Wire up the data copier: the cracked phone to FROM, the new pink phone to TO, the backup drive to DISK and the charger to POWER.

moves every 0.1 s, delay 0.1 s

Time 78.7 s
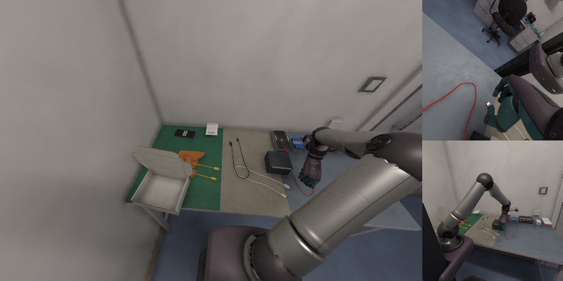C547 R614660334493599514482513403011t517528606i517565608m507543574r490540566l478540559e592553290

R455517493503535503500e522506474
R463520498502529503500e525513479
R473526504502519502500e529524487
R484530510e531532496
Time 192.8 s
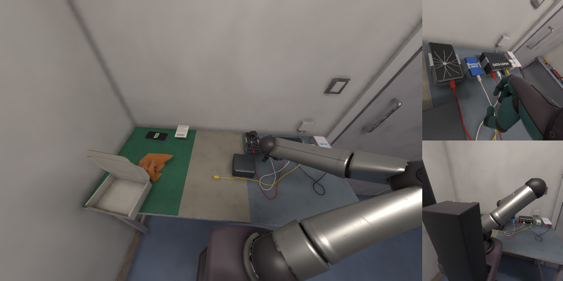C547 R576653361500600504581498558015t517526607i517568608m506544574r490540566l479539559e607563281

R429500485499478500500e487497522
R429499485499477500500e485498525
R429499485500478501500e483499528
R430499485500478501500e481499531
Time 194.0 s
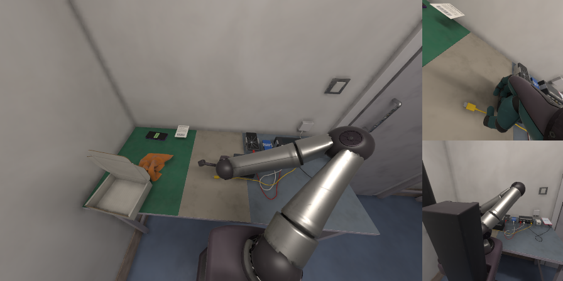C547 R515665349497600502518498598015t517526607i517568608m506544574r490540566l479539559e590569312

R496527497500494500500
hold
hold
hold
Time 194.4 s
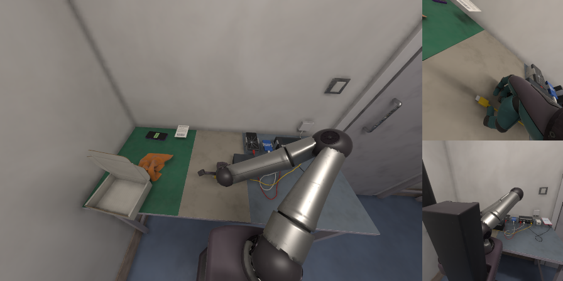C547 R512676348497600502508499600015t517526607i517568608m506544574r490540566l479539559e589577318

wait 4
R501500499
hold
hold
hold
R504503499t500505500i501495500
R506507499500499500500
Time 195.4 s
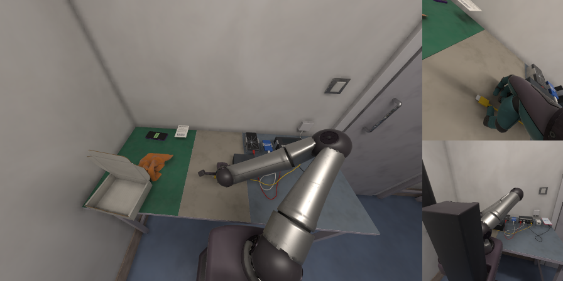C547 R513676349497600502507499600015t517526607i517568608m506544574r490540566l479539559e589577318

R506509499t500502499i500498499
R504509499t501509496i501492496m500500498r500500498l500500499
R502509499t500500499i500496499m500500499r499500500l501500500
R501508499t501507497i502490496m500500498r500500498l500500498
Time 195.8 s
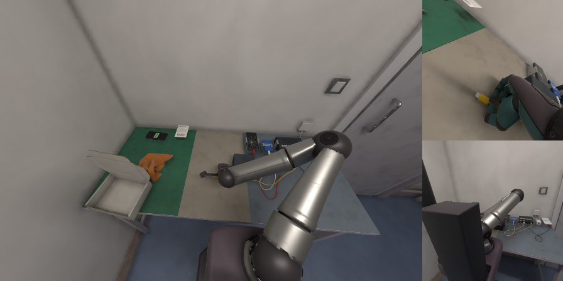C547 R514679348497600501507499600004t518533605i518561606m506544573r490540565l479539559e590579318

Rt500498501i500500501m500500501r500500501l500500501
Rt499498502i499504502
Rm500500502r500500502
Rt500503502i500497502
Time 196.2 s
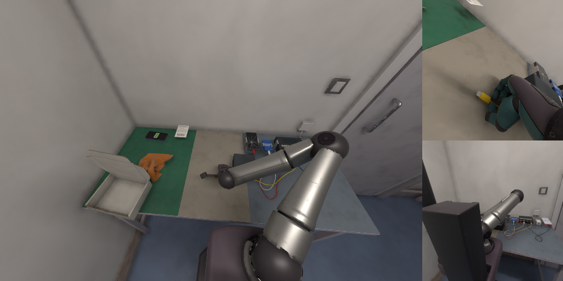C547 R514681348497600502507499600005t518532605i518561607m506543574r490540565l479539559e590580319

Ri500496501
Ri500495500
Rt500503500i501494500
hold
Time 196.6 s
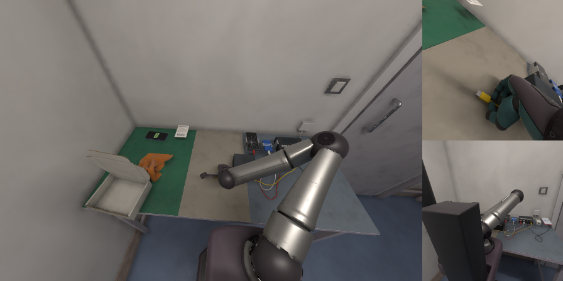C547 R514681348497600502507499600000t518536607i518557608m506543574r490540566l479539560e590580319

Ri501495499
Rt500502499i500497499
Rt500502497i500495497
Rt500503497i501495497m500500498r500500498l500500498
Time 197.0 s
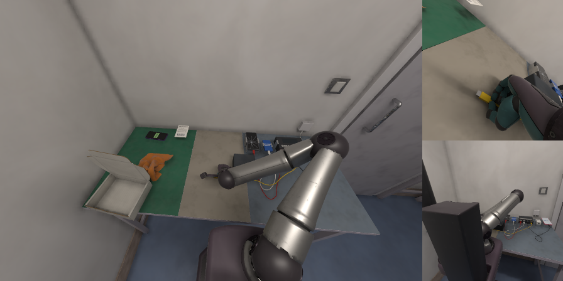C547 R514681348497600502507499600000t518537607i519553608m506543574r490540566l479539560e590580319

hold
Rm500500497r500500498
Rr500501498l501500499
hold
hold
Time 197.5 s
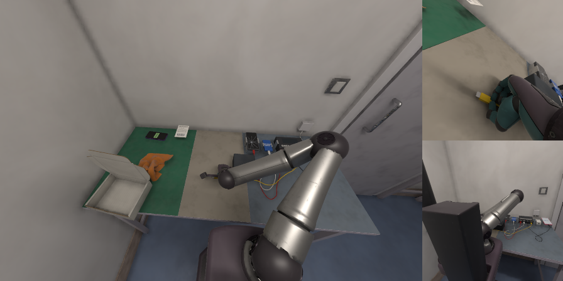C547 R514681348497600502507499600000t517537606i519552607m506543571r490541563l479539558e590580319

R501493497l500500499
R501485494500501500500e503490492
R503475488500503500500
R505466481500506500500
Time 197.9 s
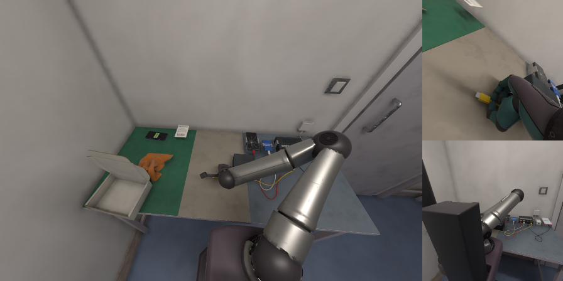C547 R514679347497600502507499600000t517537606i519552607m506543571r490541563l479539557e590579318

R510456475500509500500e505464470
R516450470500513500500e507459460
R529453471500520500500e512461452
R543461475500527500500e515466448
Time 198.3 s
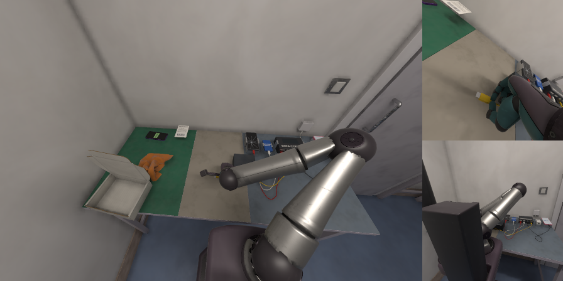C547 R518665340497600502518498598000t517537606i519552607m506543571r490541563l479539557e592569310

R555470480500533500500e519473445
R563476485500536500500e521480443
R568481487500535500500e523487441
R570485488500534500500e523492439
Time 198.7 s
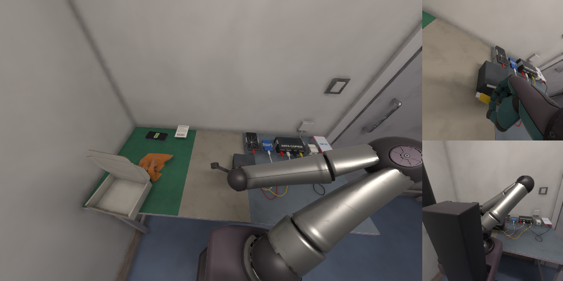C547 R535655334498600503551498586000t517537606i519552607m506543571r490541563l479539557e598559293

R572490489500530500500e523497438
R572494490500526499500e521502438
R573496491500523499500e519505439
R572498491500522499500e515507442
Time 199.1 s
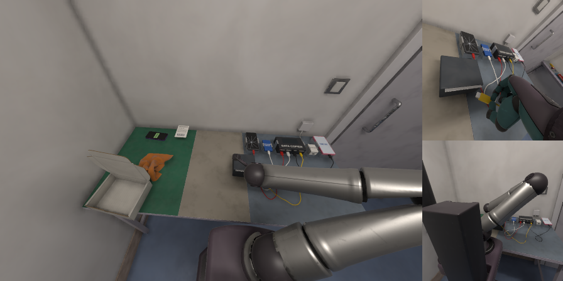C547 R558652331499600504576499565000t517537606i519552607m506543571r490541563l479539557e605558273

R572499492500522500500
R572500492500522500500
R572501492500522500500
R572501493500522499500e503506467
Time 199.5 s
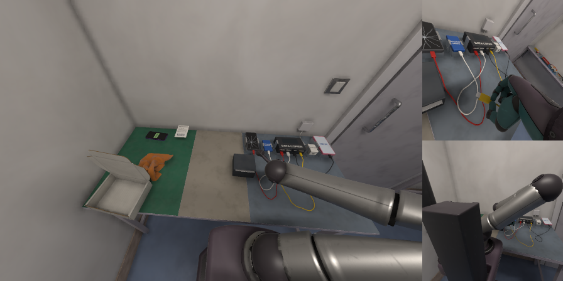C547 R581652329499600504590499544000t517537606i519552607m506543571r490541563l479539557e609560255

R573503496500522499500e504508477
R572505499500522499500e506510487
R572507504500520499500e508512495
R571509508500518499500e511514502
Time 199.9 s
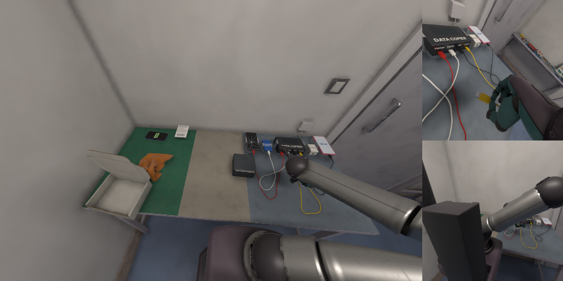C547 R605653328500600504598499521000t517537606i519552607m506543571r490541563l479539557e611563246

R570512512500515499500e514518509
R569514516500513499500e516521513
R567517520500511499500e517524520
R565519523500511499500e517526525
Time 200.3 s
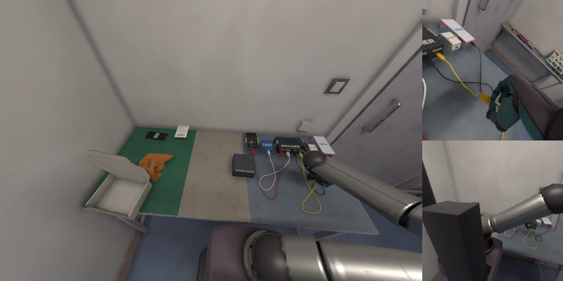C547 R627657332501600504600499504000t517537606i519552607m506543571r490541563l479539557e615568247

R562519525500511498500e516527528
R559519525500510498500e515528529
R550516521500508498500
R539512517500507499500
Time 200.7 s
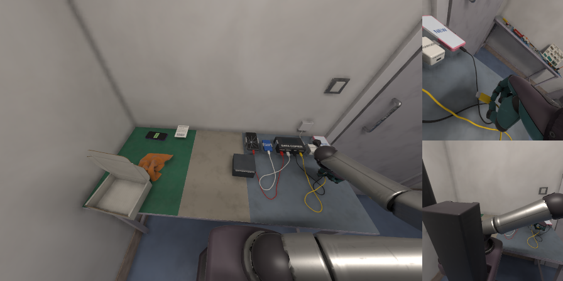C547 R648663340502600503600498493000t517537606i519552607m506543571r490541563l479539557e620577255

R524507510
hold
hold
hold
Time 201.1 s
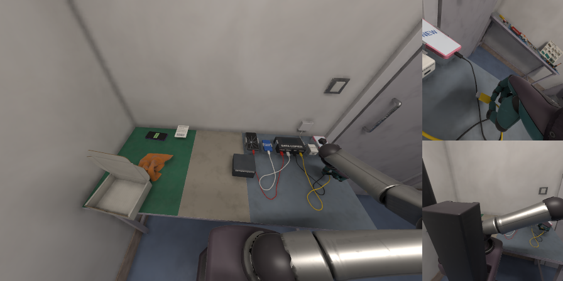C547 R656666343503600502599498488000t517537606i519552607m506543571r490541563l479539557e622582260

R499499500
hold
R499501504
R500504512501501500500
R500508524
R501512536500502500500
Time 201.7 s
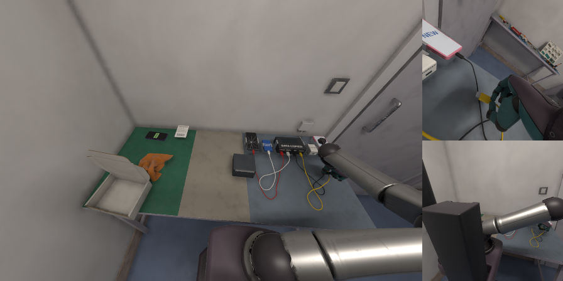C547 R656666345503600503599497488000t517537606i519552607m506543571r490541563l479539557e622582262

R501513543e501522542
R501511543500502499500
R501508539
R501504534
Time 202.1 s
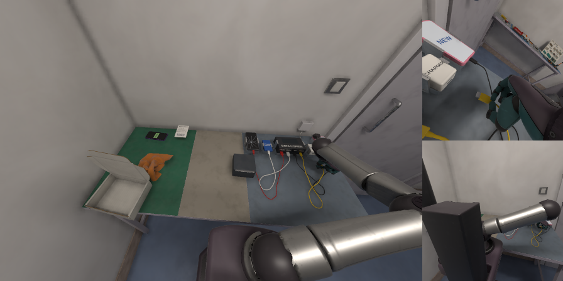C547 R657670357503600503599498486000t517537606i519552607m506543571r490541563l479539557e623588274

R501502525
hold
hold
hold
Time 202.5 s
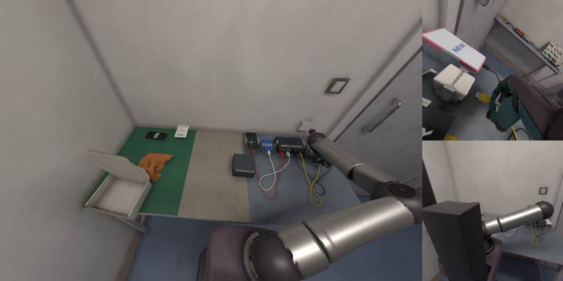C547 R657672366503600503599497485000t517537606i519552607m506543571r490541563l479539557e621592282

R499498500
hold
hold
R499498503
R499498507
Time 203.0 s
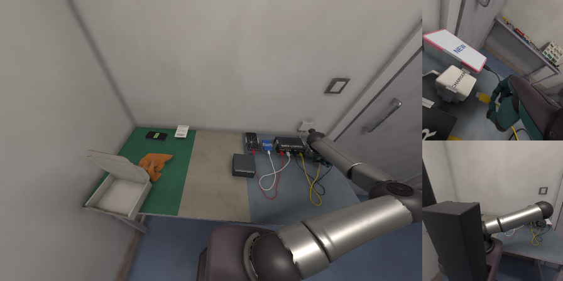C547 R657672367503600503599497485000t517537606i519552607m506543571r490541563l479539557e621592283

R499498510
R499498510
R500498508
R500499506
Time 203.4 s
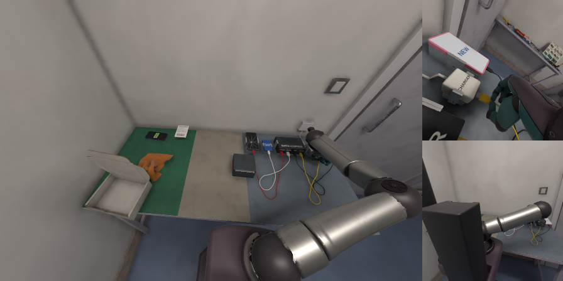C547 R658671370504600503599497485000t517537606i519552607m506543571r490541563l479539557e621593285

R500500504
R500500503
R499500503
R499500503
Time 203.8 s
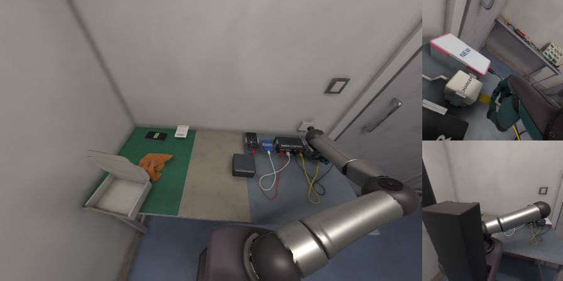C547 R658671371503600503599497485000t517537606i519552607m506543571r490541563l479539557e620593287

R498500503
R498499504t502504498i501495497
hold
Rt502506498i501494497m500500499r500500499
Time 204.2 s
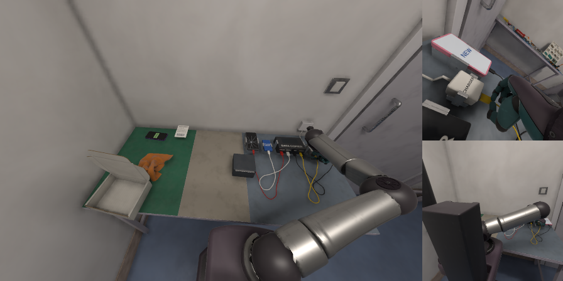C547 R658672372504600503599497485000t516537606i520552607m506543571r490541563l479539557e620594288

hold
Rt502507497i501493496m500500499l500501499
Rt502508496i501491495m500500499
hold
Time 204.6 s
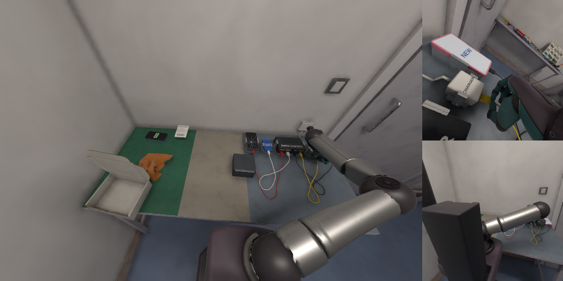C547 R658672372504600503599497485000t517538606i521552608m506543570r490541562l479540556e620594288

R497498503500499500500t502509495i500490494r500500499
R497498505500497500500
R496498506t502511494i501489493m500500499l500500499
R496498508500497500500
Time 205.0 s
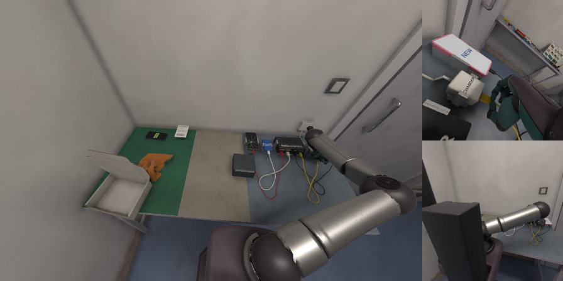C547 R658672373503600503599497486000t516538606i520551608m506543569r490541561l479540556e620594288

R496498509t503512493i502488492r500500499
R496498511501498500500
R496498512t503513493i502487491m500501499
R496498513t503514492i503486490
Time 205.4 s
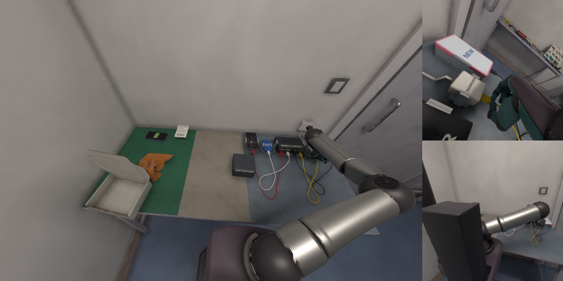C547 R658671374503600503599497487000t516538606i519551608m507543568r490541560l478540555e620594289

R496499511
Rt504515491i503485489m500500499r499501499l500500499
hold
Rt504516490i504484488
hold
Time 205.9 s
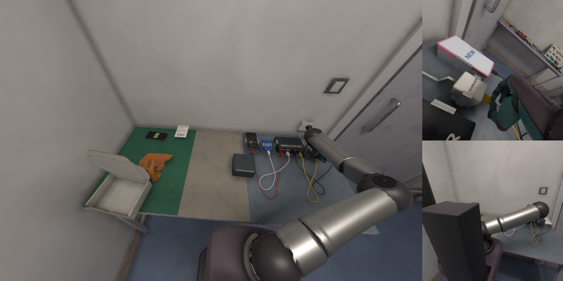C547 R658671375503600503599497487000t515538606i519552608m507544567r490542559l478540554e619594290

Rt504517489i504483487m500500499r500500499
hold
R497498507t504511493i503489491m500500501r500500501l501500501
R496498504t503501498i500502497m500498504r500500502l501499504
R496498501t502492500i499511499m500498505r500499507
R497496499t502490501i499512500m500498504l500500503
R498489496t502489502i499512500m500500502r500499503l500500502
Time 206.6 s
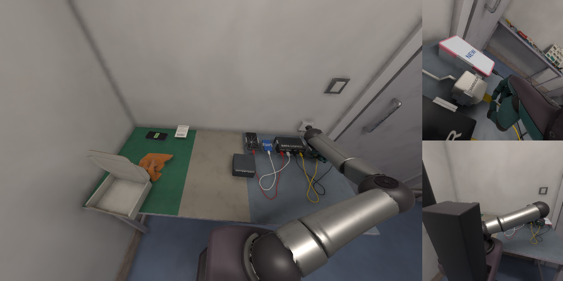C547 R657672374503600504599497488000t517536605i519558607m507542570r490541564l479539557e620594289

R499480493t501493501i499510500m500500502r500500501l500500502e501491491
R496466490499499501500t499487501i498516500m500502503e500483486
R491454489500497501500t498486502i498513502e499476483
R476451490500494501500e496470481
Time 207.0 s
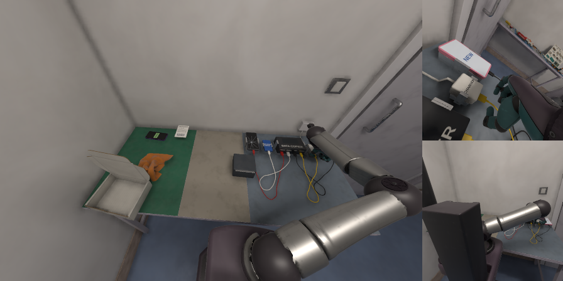C547 R656665372503600503599498489022t517522607i517575608m507543574r490540566l478539559e620591286

R458456491500491501500i499502501e494468481
R445461492499489500500t499499500e492468482
R438464492499488500500e490469484
R436465492499488500500e489470486
